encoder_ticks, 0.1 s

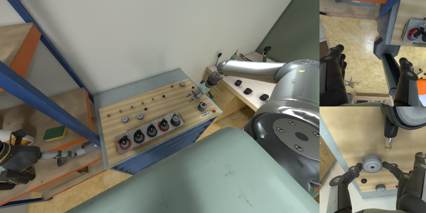R joints 83 76 -110 81 -48 5 5, 508 -571 895, 24 6 -97, -1 100 6, 45, tips 0 -33 145, 23 96 135, 0 30 146, -23 95 135. L joints 137 68 -129 142 -81 15 -111, 348 312 1105, 0 0 -100, 0 -100 0, 126, tips 0 76 145, 23 -74 147, 0 -74 147, -23 -74 147. Torso joints 835. Base. Camera 120 -33 1551, 52 -25 -81, -43 -90 0
2989,2918,792,2965,1500,2100,2110,45,0,-33,145,23,96,135,0,30,146,-23,95,135,3611,2822,581,3659,1125,2215,784,126,0,76,145,23,-74,147,0,-74,147,-23,-74,147,835,0,0,2048

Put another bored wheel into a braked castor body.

3019,2952,816,3049,1449,2060,2142,31,0,-28,144,23,91,138,0,24,145,-23,90,139,3612,2823,580,3659,1125,2215,783,126,0,76,145,23,-74,147,0,-74,147,-23,-74,147,835,0,0,2048
